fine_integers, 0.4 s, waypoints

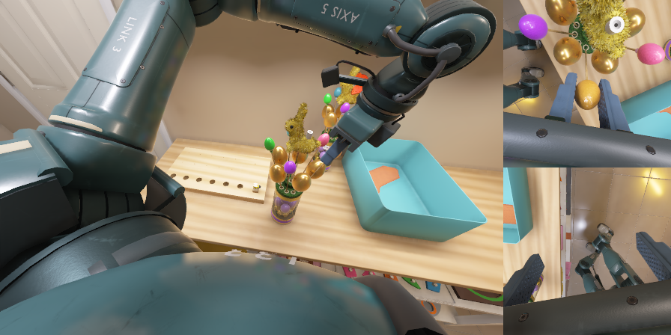R 409 -377 484, -1 0 -100, -70 -72 1, 110. L 409 74 362, 6 25 -97, 99 -17 2, 25. Base. Head 37 46. Camera 94 49 599, 56 42 -72, 60 -80 0
40918,-37735,48449,29059,-11810,-79,11000,40877,7417,36244,-22692,-19250,-3128,2539,0,0,0,6466,8012

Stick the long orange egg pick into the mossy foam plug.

40930,-37724,48418,29058,-11811,-79,11000,40902,7555,35938,-22676,-19242,-3136,2124,-6,-9,0,6460,8011
